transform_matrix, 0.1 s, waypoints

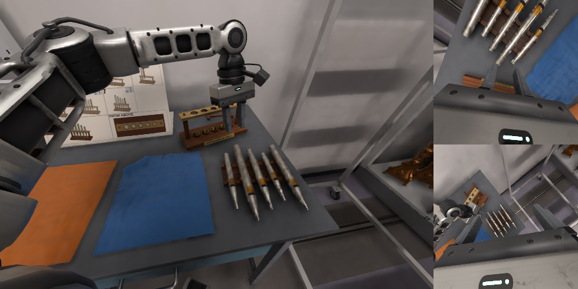R 428 -111 1279, 57 0 -82, 0 -100 0, 110. L 494 88 950, -9 -16 -98, -75 66 -4, 34. Base. Camera 121 26 1192, 73 23 -64, 30 -95 0
right matrix: 0.823 0.004 0.568 0.428 0.003 -1.000 0.003 -0.111 0.568 -0.001 -0.823 1.279; gripper: 0.110
left matrix: -0.658 -0.747 -0.089 0.494 -0.732 0.663 -0.158 0.088 0.177 -0.039 -0.983 0.950; gripper: 0.034
base: 0.000 0.000 0.000

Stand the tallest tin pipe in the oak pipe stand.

right matrix: 0.823 0.004 0.568 0.428 0.003 -1.000 0.003 -0.112 0.568 -0.001 -0.823 1.279
left matrix: -0.852 -0.489 -0.189 0.490 -0.458 0.870 -0.184 0.074 0.254 -0.070 -0.965 0.923
base: 0.000 0.000 -0.001
